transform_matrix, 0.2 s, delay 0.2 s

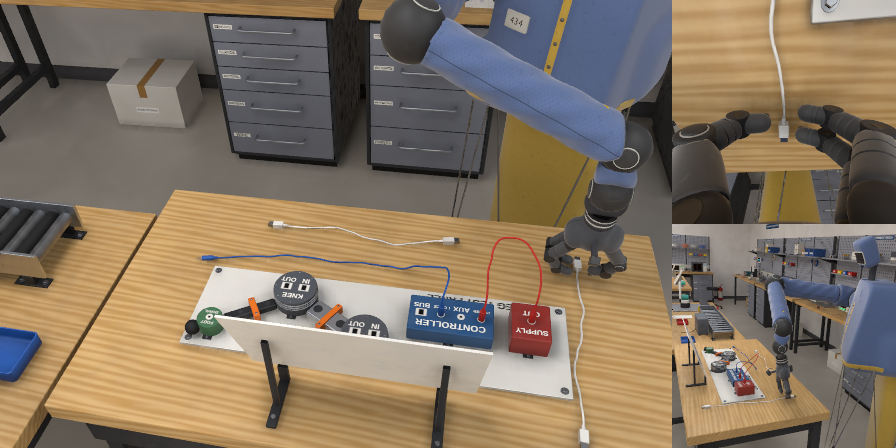R 455 331 25, -15 -7 -99, 39 -92 0, 30, tips 0 -27 158, 15 25 160, -15 25 160. Base. Camera 1453 566 1028, -53 -51 -68, -66 75 -5
matrix: 0.909 0.387 -0.151 0.455 0.381 -0.922 -0.068 0.331 -0.166 0.004 -0.986 0.025; gripper: 0.030; thumb: 0.000 -0.027 0.158; index: 0.015 0.025 0.160; middle: -0.015 0.025 0.160
base: 0.000 0.000 0.000

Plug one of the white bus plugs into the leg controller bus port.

matrix: 0.893 0.426 -0.145 0.448 0.420 -0.905 -0.076 0.327 -0.163 0.007 -0.987 0.020; index: 0.015 0.026 0.160
